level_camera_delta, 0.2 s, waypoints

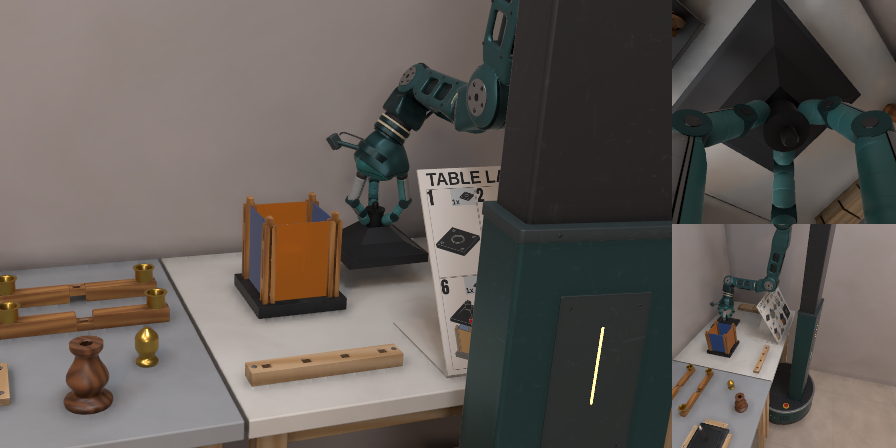R 94 473 1512, -3 96 26, 81 -13 57, 27, tips 0 -22 152, 19 11 152, -18 10 152. Base. Camera 1350, 2 31 95, 100 -5 0

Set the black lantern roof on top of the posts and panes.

R504444501501500501485t500521489i475485484m526485483 B500500500
